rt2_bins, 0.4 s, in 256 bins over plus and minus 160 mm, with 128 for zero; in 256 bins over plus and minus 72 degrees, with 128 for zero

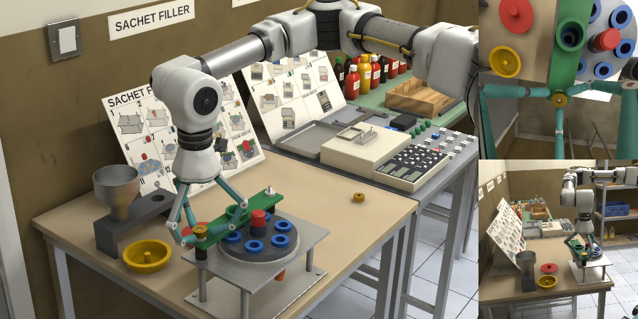R 503 -200 134, 0 1 -100, -64 77 0, 35, tips 0 -24 167, 21 11 167, -20 14 166. Base. Camera 261 724 776, 16 -88 -44, -98 -17 -1

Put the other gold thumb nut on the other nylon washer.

0 128 127 137 128 128 128 203 128 128 128 128 129 129 129 127 129 128 128 128
